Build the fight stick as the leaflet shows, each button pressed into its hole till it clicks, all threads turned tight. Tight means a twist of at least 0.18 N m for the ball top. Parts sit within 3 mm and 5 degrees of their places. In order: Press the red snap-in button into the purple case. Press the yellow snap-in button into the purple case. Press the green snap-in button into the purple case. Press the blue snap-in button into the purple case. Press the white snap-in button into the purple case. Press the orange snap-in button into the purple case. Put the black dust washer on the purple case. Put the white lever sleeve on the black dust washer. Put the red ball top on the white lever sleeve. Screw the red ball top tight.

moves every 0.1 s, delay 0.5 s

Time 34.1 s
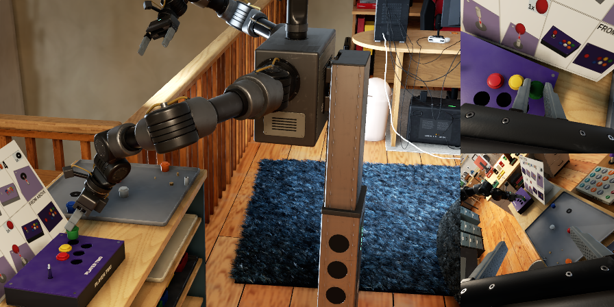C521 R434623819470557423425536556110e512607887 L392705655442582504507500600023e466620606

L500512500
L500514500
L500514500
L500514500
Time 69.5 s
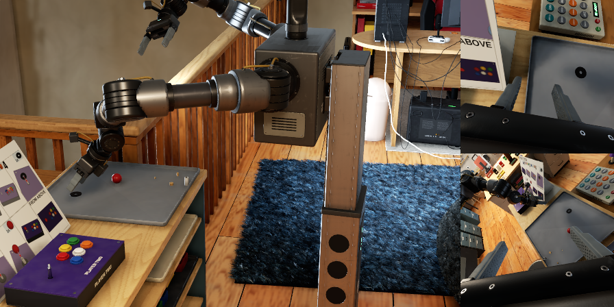C521 R433623819470557423425536556110e512607887 L381705724442579519532500595054e433619656

L492514531e502512531
L496515514
L499510502
hold
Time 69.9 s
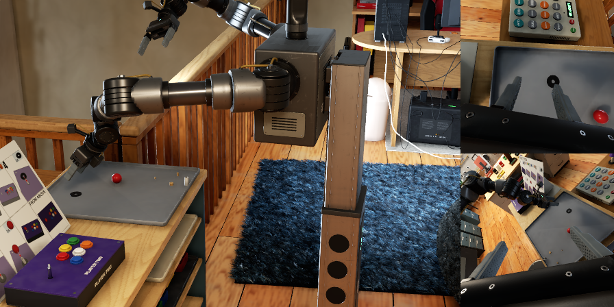C521 R433623819470557423425536556110e512607887 L375706748443578526541500591054e430623676

hold
L500500499
hold
L500503500500500500493
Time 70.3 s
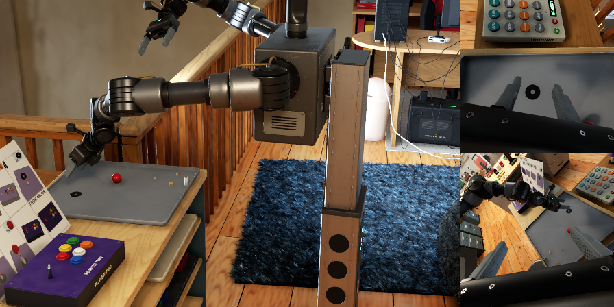C521 R433623819470557423425536556110e512607887 L371711762444578529546500589054e430628689

L500507500
L500516500
L500526500
L500531500
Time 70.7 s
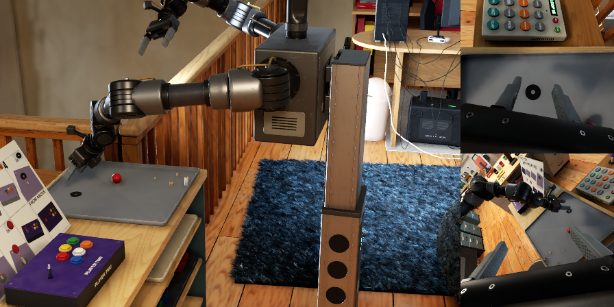C521 R434623819470557423425536556110e512607887 L371712761444578529546500589054e430629690

L500529500
L500523499
L501516499
L500508500
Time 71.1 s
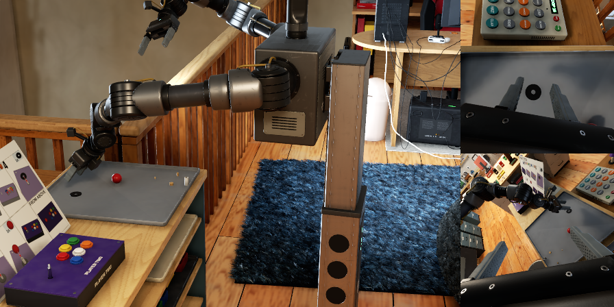C521 R434623819470557423425536556110e512607887 L371715762444578529546500589047e431631690

hold
hold
L500500500500500500486
hold
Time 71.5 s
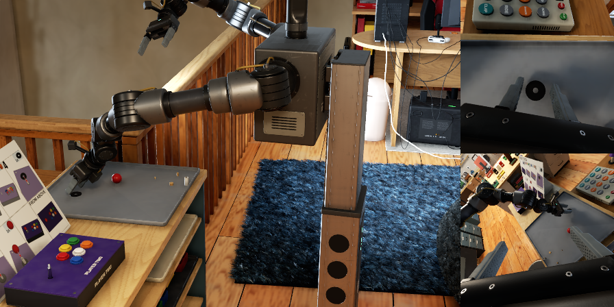C521 R433623819470557423425536556110e512607887 L371726762444578529546500589047e432638693

hold
hold
hold
hold
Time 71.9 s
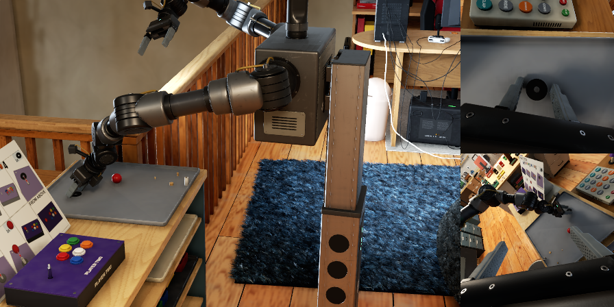C521 R434623819470557423425536556110e512607887 L371728762444578529546500589047e433640693

L500494500
L501485500
L501470497
L503459492
L506452480500498500500e493463474
L511454469500496500500
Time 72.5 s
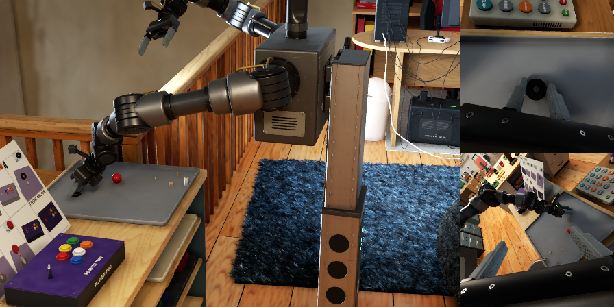C521 R434623819470557423425536556110e512607887 L371728762444578529546500589035e433640693

L514465455500492500500
L517476446500489500500
L518488441500488499500
L517494439499488499500
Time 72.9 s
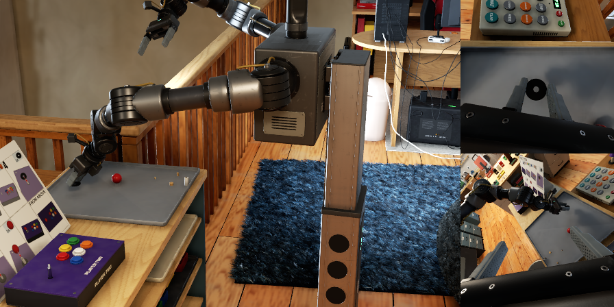C521 R433623819470557423425536556110e512607887 L372716760444578529546500589035e431633689

L515498438499489499500e509492454
L513499438500491500500e512493453
L510499436500491500500
L509500436500490500500
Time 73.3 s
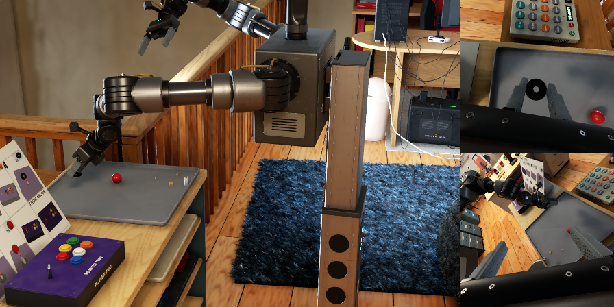C521 R434623819470557423425536556110e512608887 L377704743441577523536500593035e430622674

L506496436500488500500
L506498435500486500500
L505498435499486500500e520497462
L504498436499486499500e521496465
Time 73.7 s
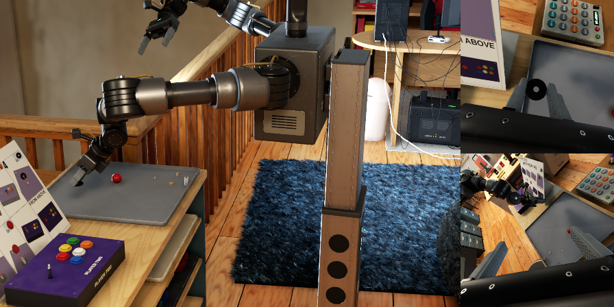C521 R434623819470557423425536556110e512607887 L383702719438577515523500597035e433618655

L504498436500487499500e523496463
L503498436500487500500
L503498436500488500500
L502498436500488500500
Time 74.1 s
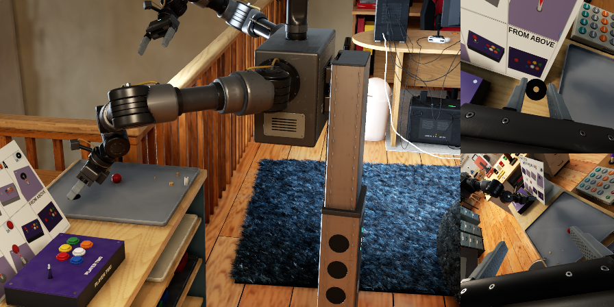C521 R433623819470557423425536556110e512608887 L385702694437577505507499600035e440618638

L501497436500488500500
L502497437499488500500
L502497437499489500500e527499475
L502498437500489500500
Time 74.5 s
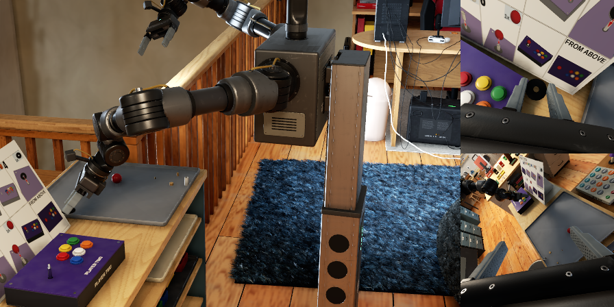C521 R433623819470557423425536556110e512607887 L386701670437578494490500599035e449617623

L502498436500488500500
L503499437500488501500
L503502441500489500500
L502506448500490500500
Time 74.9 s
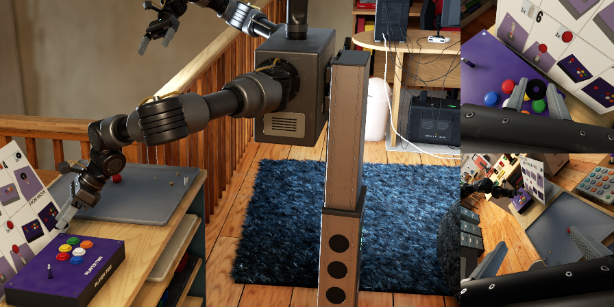C521 R434623819470557423425536556110e512608887 L387700645439578484474500597035e461618611

L501510467
L501513484499497500500
L500510496
hold
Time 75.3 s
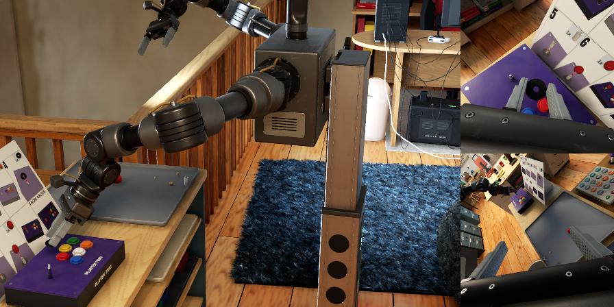C521 R434623819470557423425536556110e512607887 L388699620442578475460500592035e471619603

hold
hold
L500502500
L500506501
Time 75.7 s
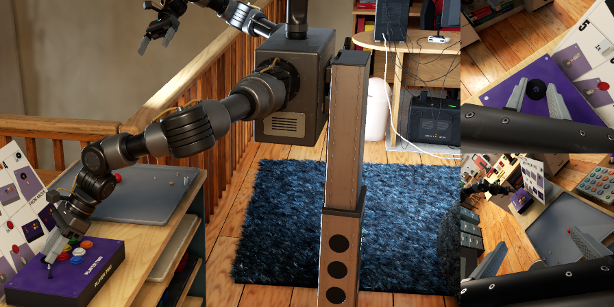C521 R434623818470557423425536556110e512607887 L388703609445578471453500588035e475620600

L500509501
L500510500
L500511500
L500512500
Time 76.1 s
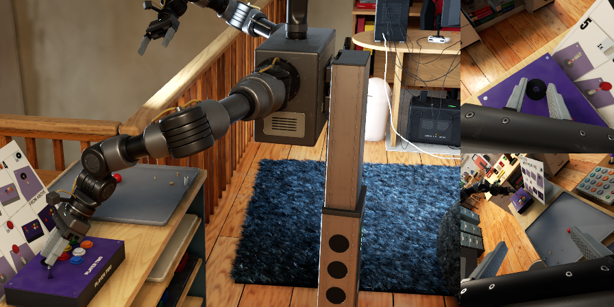C521 R434623819470557423425536556110e512607887 L388704609445578470453500588035e475621600

L500514500
L501516500
L500514500
L501510500e496500501
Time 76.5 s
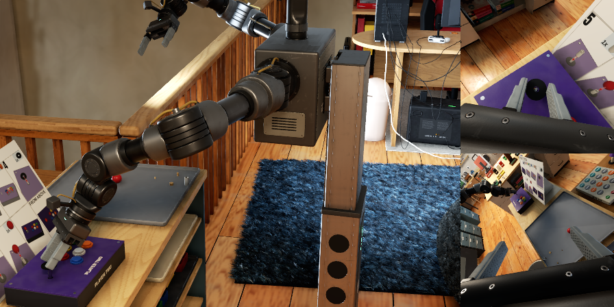C521 R433623819470557423425536556110e512607887 L388708609445578470453500588035e474622601

L500505500
L500501501
hold
hold
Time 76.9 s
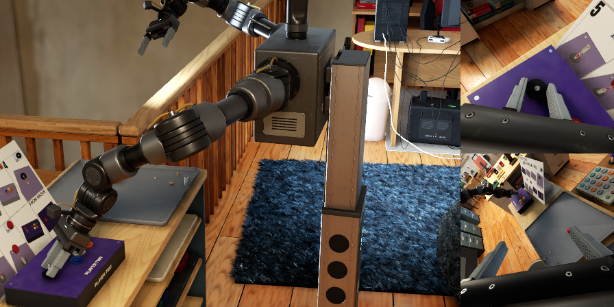C521 R434623819470557423425536556110e512607887 L388713609445578470453500588035e472623602

L500500500500500501512
hold
L501500500500500500500
hold
L500496500
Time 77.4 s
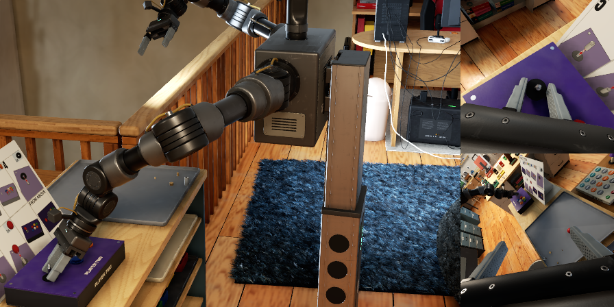C521 R434623819470557423425536556110e512608887 L388715609445578470453500588035e471623603

L500490500
L500479503
L501467508
L504466519500502500500
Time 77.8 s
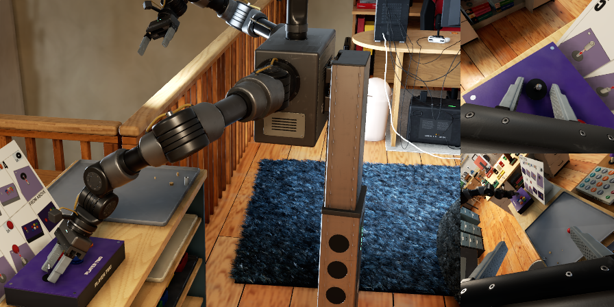C521 R434623819470557423425536556110e512608887 L388715609444578470453500588047e471624603

L506476533500507500500
L507488545500512499487
L507495549499517499500
L507499552499519499500e494497504
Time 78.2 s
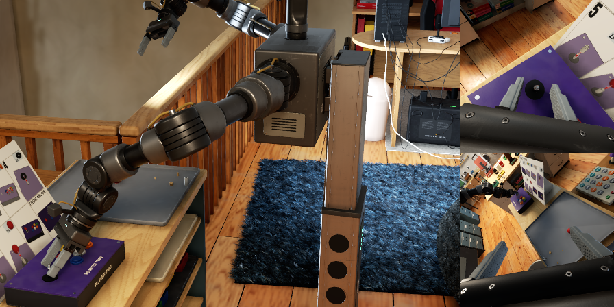C521 R433623819470557423425536556110e512608887 L388710610444578471453500588047e472623602

L509501557499521499500e491496506
L509501561500521499500
L511501563500520499500
L511502564500519499500
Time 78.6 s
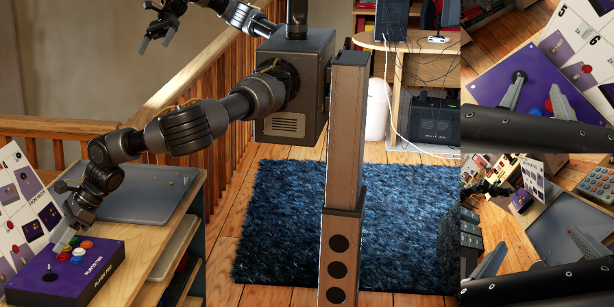C521 R434623819470557423425536556110e512608887 L390701623442578477463500593047e474620601

L512502564500519498500
L513503564500520498500e476499519
L515502563500520499500e476497521
L517502563499520499500
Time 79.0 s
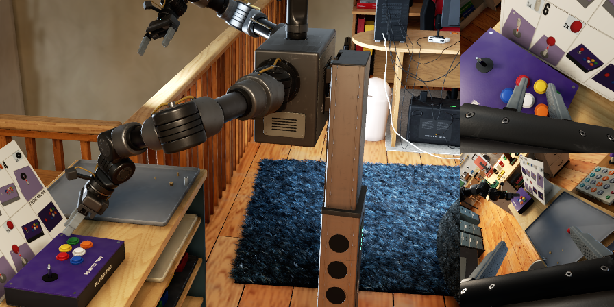C521 R434623819470557423425536556110e512608887 L394702645438578492490502599034e470619603

L519502563499520499500
L520502562500520499500
L522502561500520499500e475501528
L524502560500520499500e475500531
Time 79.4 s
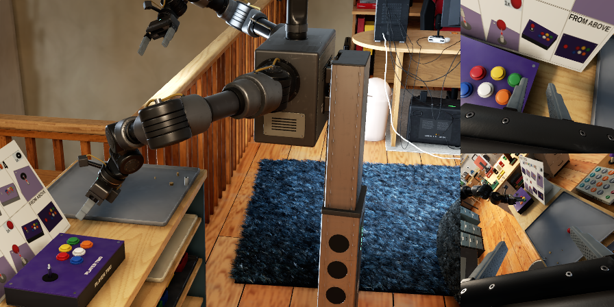C521 R433623819470557423425536556110e512608887 L398703669440579507515502599034e462619609

L526502560500520499500e475500534
L528503558500520498500
L530502558500520498500
L532502557499520499500
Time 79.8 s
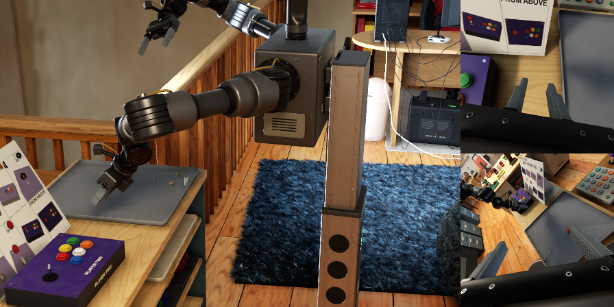C521 R433623819470557423425536556110e512608887 L406703693444580522541503591034e452619619

L533502556499520499500e479502544
L535503555500520499500e481501545
L537502554500520499500e484502546
L538502553500519499500
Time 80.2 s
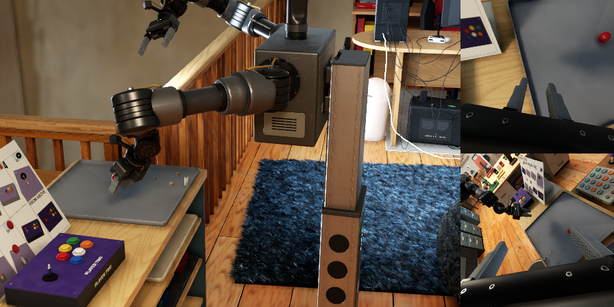C521 R434623819470557423425536556110e512607887 L416704716454581535564503577034e443619632

L539501553499519499500
L538502552499519499500
L539502552500520499500
L538503551500520498500e497506549
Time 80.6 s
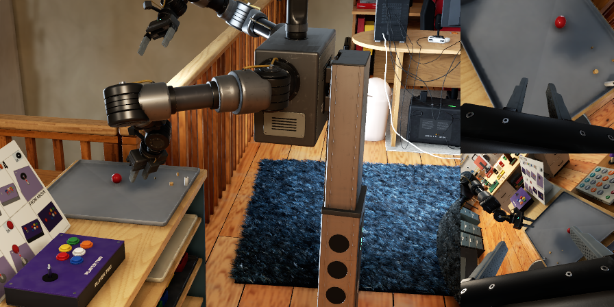C521 R434623819470557423425536556110e512607887 L429706738465582545582503558034e435620649

L537503548500520498500e500504548
L533505544500518499500e501504545
L529508538500515499500e504510539
L521511527500510500500
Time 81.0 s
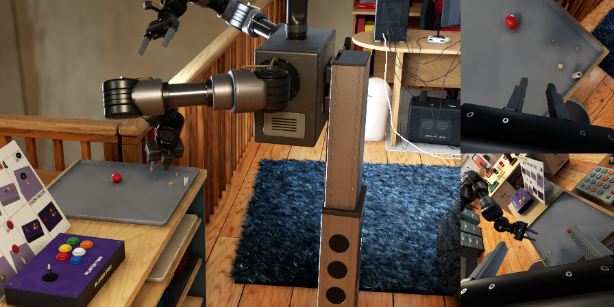C521 R434623819470557423425536556110e512608887 L444706758479583551594502535034e430622669

L512514514
L504512505
L501507500
hold
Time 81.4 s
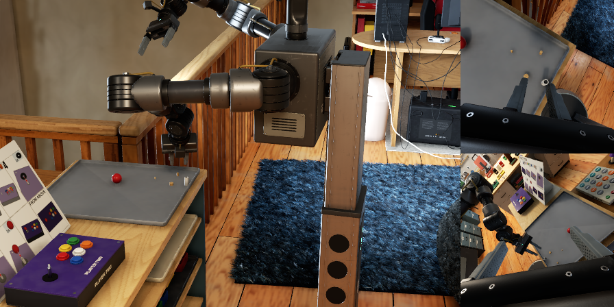C521 R434623819470557423425536556110e512608887 L458708776494583555599500511034e430624687

hold
L500500500
L500501500500500500492
L500506500
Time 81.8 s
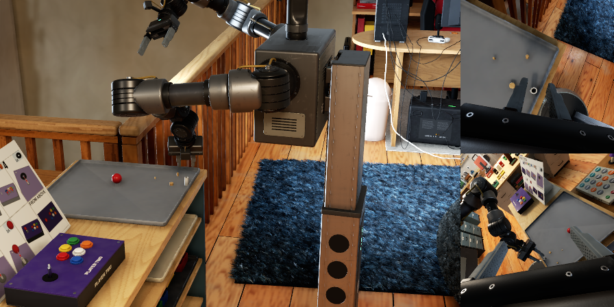C521 R434623819470557423425536556110e512608887 L462713782497584555600501504034e431629695

L500513499
L500522499
L499527499
L499523500
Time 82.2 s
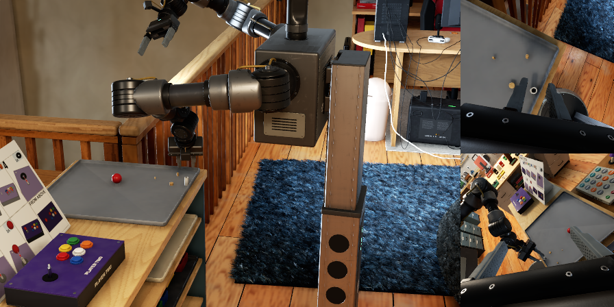C521 R434623819470557423425536556110e512608887 L462713782497583555600501504034e431630695

L500515500
L501507500
hold
hold
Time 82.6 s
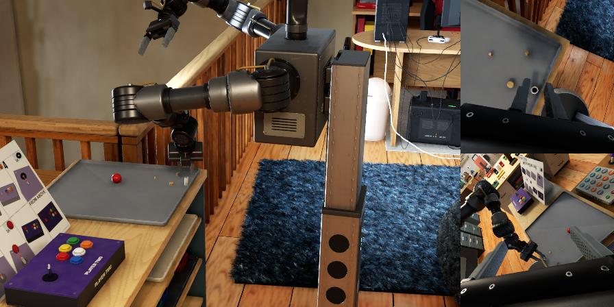C521 R434623819470557423425536556110e512608887 L462719782497584555600501504026e432634695

L500500500500500499474
hold
L499500500500500500500
hold
